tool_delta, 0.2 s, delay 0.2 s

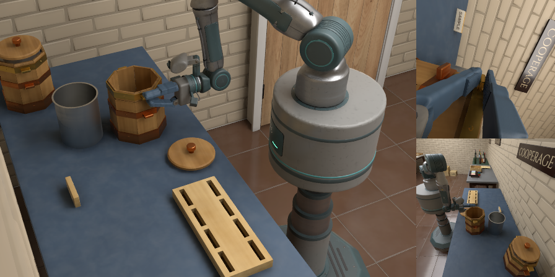R -197 1055 1503, -88 -1 -47, 2 -100 -1, 10. Base. Camera 1247, 0 63 77, 100 1 0

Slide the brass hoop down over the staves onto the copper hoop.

R500492500500500498490 B500500500
